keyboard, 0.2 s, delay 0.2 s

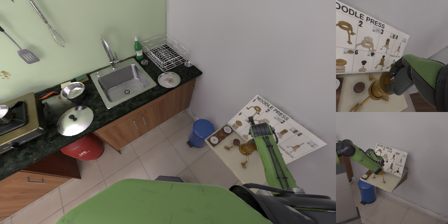R 507 703 234, -2 100 1, 100 2 -5, 23, tips 14 28 124, 24 66 125, 5 67 125, -10 43 56. Base. Camera 918, 0 84 54, 100 0 0

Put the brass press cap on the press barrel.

> e16 x15 thumb 0 -3 2 index 0 1 1 middle 0 1 1
